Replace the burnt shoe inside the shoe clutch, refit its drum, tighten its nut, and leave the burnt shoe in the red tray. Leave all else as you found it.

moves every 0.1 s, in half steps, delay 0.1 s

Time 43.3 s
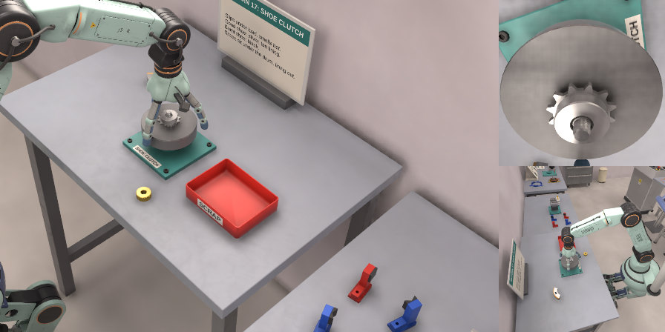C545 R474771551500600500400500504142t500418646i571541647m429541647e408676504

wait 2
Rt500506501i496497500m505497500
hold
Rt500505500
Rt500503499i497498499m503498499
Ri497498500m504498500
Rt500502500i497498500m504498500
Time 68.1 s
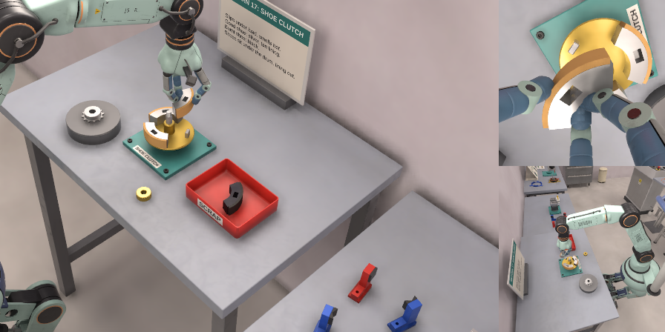C545 R481754552500600500401500515013t500466645i505502647m496501646e409677504

R504546491
R500538500
R500528502
R498514500
hold
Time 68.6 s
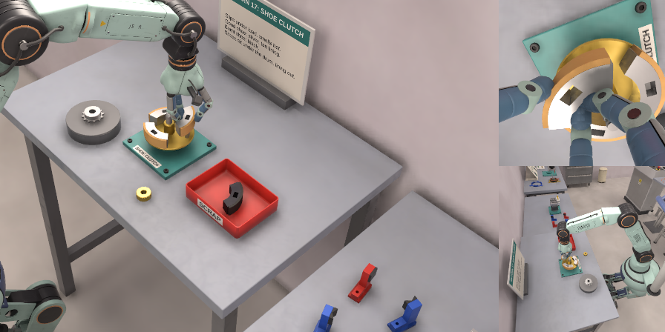C545 R482764550500600500400500509013t500466645i505502647m496501646e411678504

hold
R500498500
R500500500
R500506500498500500500
R500512498
R500516498
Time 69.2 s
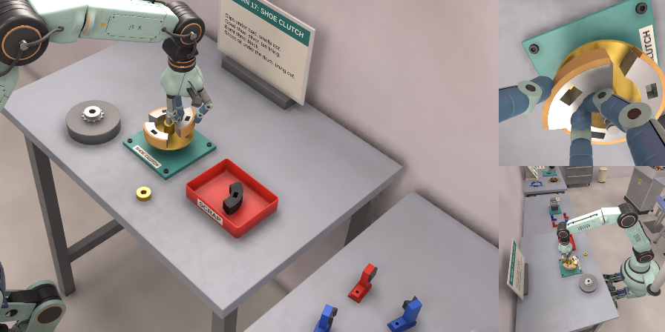C545 R482765550500600500400500509013t500466645i505502647m496501646e411678504

R500516498
R500516500
R500516500
R498516500
R496514501
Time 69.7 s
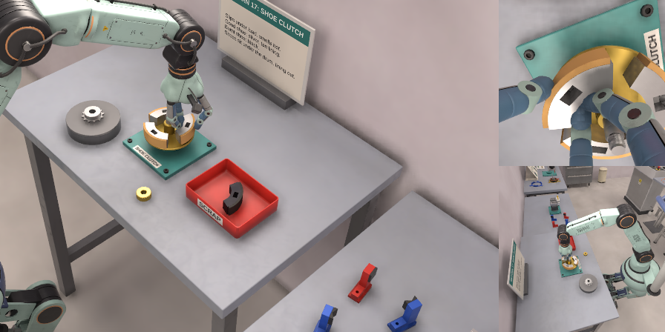C545 R482770550500600500400500509013t500466645i505502647m496501646e412679505

R496508501
hold
hold
Rt500500498i480489484m519490485
Rt500473499i502502500m497503500
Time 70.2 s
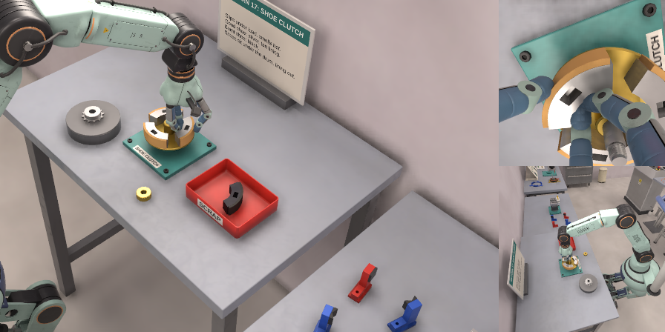C545 R481772550500600500400500509013t500466645i505502647m496501646e412679505

Rt500468497
Rt500468496
Rt500498500
Rt500514503
Rt500518504
